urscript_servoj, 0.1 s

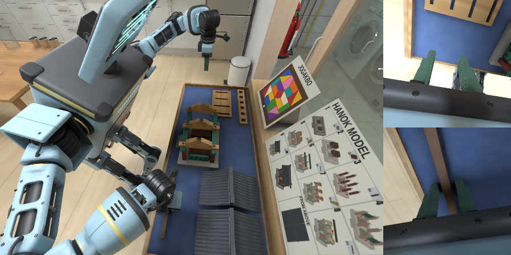R joints 118 65 -96 127 84 -84 -36, 409 -281 825, 0 0 -100, 99 15 0, 29. L joints 148 73 -91 118 109 -108 57, 402 363 1033, 0 0 -100, 15 -99 0, 39. Torso joints 351. Base. Camera 549 -438 1506, -18 62 -76, 96 27 -1
servoj([2.0553, 1.1259, -1.6728, 2.2191, 1.4580, -1.4623, -0.6242]) # right
rq_move(189) # right
servoj([2.5818, 1.2685, -1.5907, 2.0646, 1.9029, -1.8763, 0.9961]) # left
rq_move(165) # left
set_torso([0.351])
set_base([0.000, 0.000, 0.0000])

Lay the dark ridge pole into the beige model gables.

rq_move(255) # right
set_base([0.000, 0.000, -0.0003])
